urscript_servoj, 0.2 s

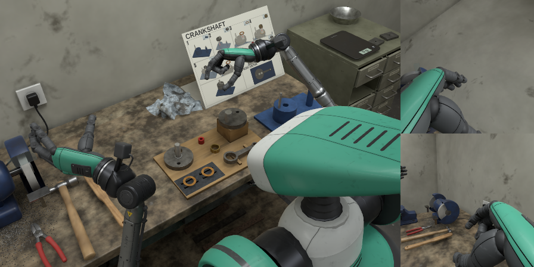R joints 67 45 -20 89 111 -72 0, 551 -161 303, -9 76 -65, 73 50 48, 29, tips 15 16 125, 15 77 125, 6 43 74, -10 40 66, -22 39 60. L joints 43 34 3 140 -2 -78 117, 507 304 422, 94 -30 17, -29 -95 -11, 96, tips 15 12 123, 21 -106 124, 4 -106 125, -13 -107 122, -28 -104 102. Torso joints 218. Base. Camera -171 461 938, 60 -46 -66, -63 -77 -3
servoj([1.1676, 0.7812, -0.3448, 1.5499, 1.9321, -1.2551, 0.0054]) # right
rq_move(178) # right
set_thumb([0.015, 0.016, 0.125]) # right
set_index([0.015, 0.077, 0.125]) # right
set_middle([0.006, 0.043, 0.074]) # right
set_ring([-0.010, 0.040, 0.066]) # right
set_little([-0.022, 0.039, 0.060]) # right
servoj([0.7437, 0.5864, 0.0480, 2.4453, -0.0404, -1.3661, 2.0420]) # left
rq_move(0) # left
set_thumb([0.015, 0.012, 0.123]) # left
set_index([0.021, -0.106, 0.124]) # left
set_middle([0.004, -0.106, 0.125]) # left
set_ring([-0.013, -0.107, 0.122]) # left
set_little([-0.028, -0.104, 0.102]) # left
set_torso([0.218])
set_base([0.000, 0.000, 0.0000])

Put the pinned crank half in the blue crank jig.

servoj([1.2770, 0.7292, -0.4039, 1.4066, 1.9277, -1.4165, -0.1456]) # right
set_index([0.014, 0.077, 0.125]) # right
set_ring([-0.011, 0.040, 0.066]) # right
set_little([-0.021, 0.039, 0.060]) # right
servoj([0.7432, 0.5863, 0.0486, 2.4451, -0.0399, -1.3650, 2.0419]) # left
set_base([0.000, 0.000, 0.0001])
